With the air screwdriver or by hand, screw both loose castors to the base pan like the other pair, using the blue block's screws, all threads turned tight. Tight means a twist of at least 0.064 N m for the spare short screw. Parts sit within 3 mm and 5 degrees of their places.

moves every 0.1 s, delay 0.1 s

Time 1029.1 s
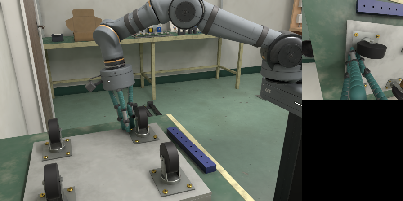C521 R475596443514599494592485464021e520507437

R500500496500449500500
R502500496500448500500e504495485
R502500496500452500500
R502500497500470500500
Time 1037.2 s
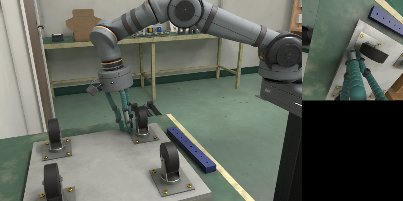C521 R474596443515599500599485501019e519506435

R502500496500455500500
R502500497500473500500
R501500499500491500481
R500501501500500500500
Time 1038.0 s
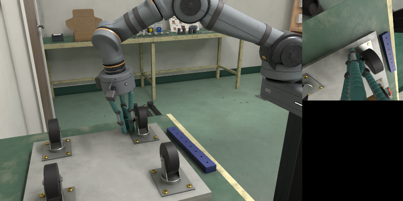C521 R475596441512599509581484557015e521503430

R500500500500505500500
R499500502500521500500
R499500503500539500500
R499500504500547500500
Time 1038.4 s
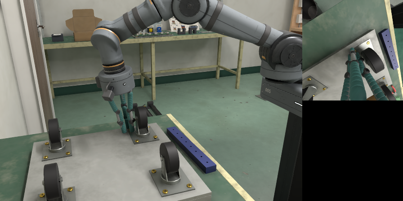C521 R475596441514599507588484545014e520504431

R500500504500547500500
R500500504500547500500
R501500503501544500500e505506507
R501500502501527500500
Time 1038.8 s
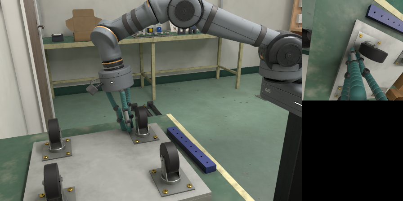C521 R475596443515599496596484476014e519507437

R500500500501506500510
R499500499501484500505
R498500497500466500500
R499500496500454500500
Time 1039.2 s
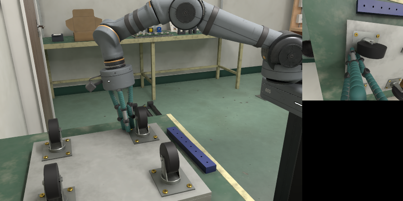C521 R475596443514599494592485464018e520508437

R500500495500449500500
R502500495500448500500
R502500496500452500500
R501500498500470500500
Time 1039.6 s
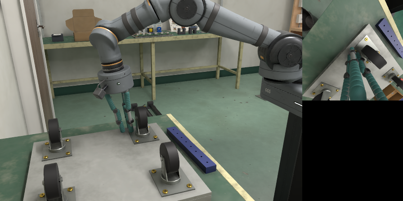C521 R475596442514599506592485535019e520504432

R501500499500490500481
R500501500500500499500
R500501500500502499500
R500500500500502500500
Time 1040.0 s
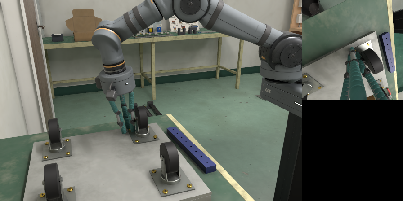C521 R475596441513599509580484558016e521503430

R500500500500502501500
R499500500500502500500
R499500500500505500500
R499500501500521500500
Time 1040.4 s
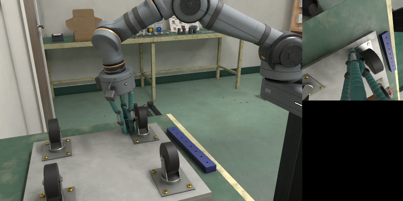C521 R475596441513599509581484556014e521503430

R498500503500538501500
R499500504500546500500e497510512
R499500504500548500500e499510512
R500500504501548500500e503507510
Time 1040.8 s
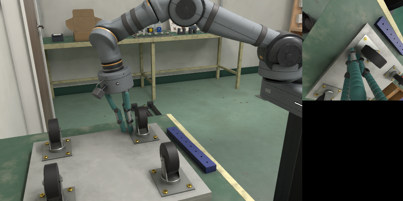C521 R475596442516599503597484521014e519506434

R500500503501544501500
R500500502501527500500
R500500501501509500510
R499500500500501500505
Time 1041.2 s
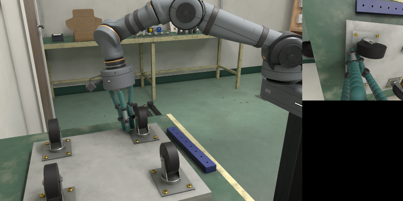C521 R475596444514599493588484455014e520508438

R500500500500500500500
hold
hold
hold
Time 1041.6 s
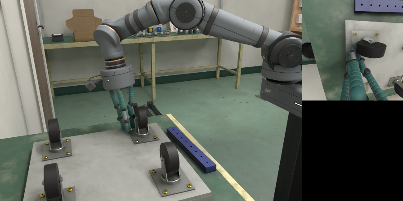C521 R475596444514599492587484454019e520508438

R499500498500479500500
R498500497500458501500
R499500496500451501500
R501500496500452500500
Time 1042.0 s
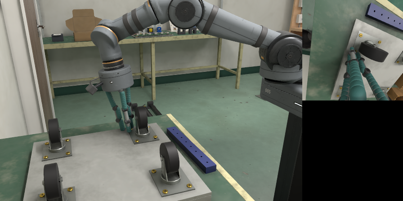C521 R474596443515599498599485492019e520507436

R502500496500452500500
R502500496500455500500
R501500497500472500500
R500501499500491500481
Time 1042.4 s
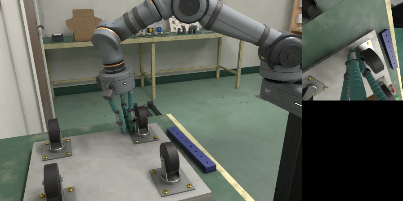C521 R475596441512599508582485556019e521503431

R500501501500500500500
R500501501500502500500
R500500500
R500500500500502500500
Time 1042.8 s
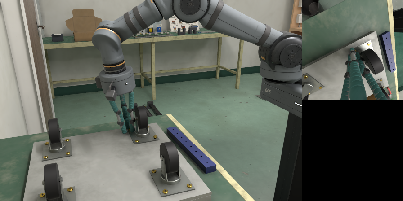C521 R475596441512599508581485557015e521502431

R500500500500502500500
R500500500500505500500
R499500502500521500500
R498500503500539500500e496511509
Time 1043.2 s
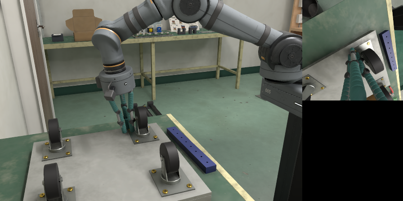C521 R475596441513599507585485551014e521503431

R499500504501546500500
R499500504501547500500
R500500504501547500500
R501500504501544500500
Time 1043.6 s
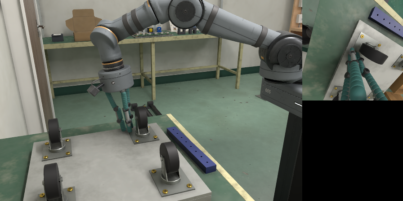C521 R475596443515599497598484485014e519507435

R501500502501527500500
R500500501501507500510
R499500499501484500505
R498499497500466500500
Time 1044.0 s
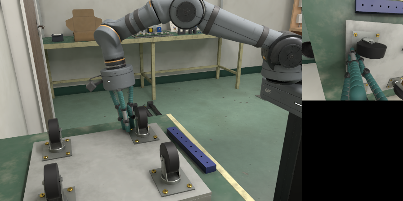C521 R475596444514599494590485458017e521507438

R499500495500454500500
R500500496500449500500
R502500495500448500500e504494485
R502500496500452500500
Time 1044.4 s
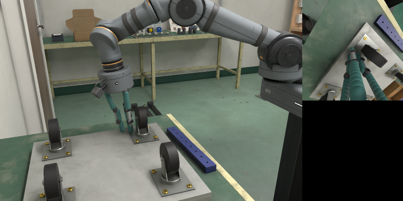C521 R474596442514599504596485525020e519505434

R502500497500470500500
R501501500500490500480
R500501501500500500500
R500500501500502500500
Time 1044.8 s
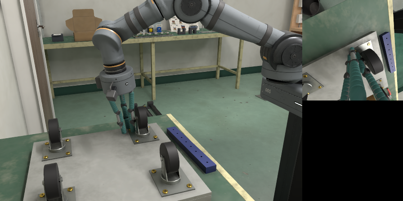C521 R475596441512599509580485558016e522503430

R499500500500502500500
R499500500500502500500
R499500500500502500500
R499500500500505500500
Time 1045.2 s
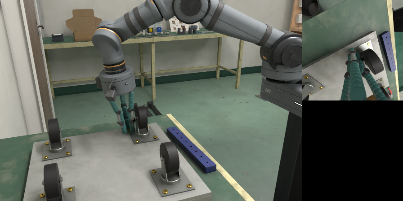C521 R475596441512599509581485556014e521503430

R499500501500521500500
R498500503500538500500
R498500504500546500500
R499500504500547501500
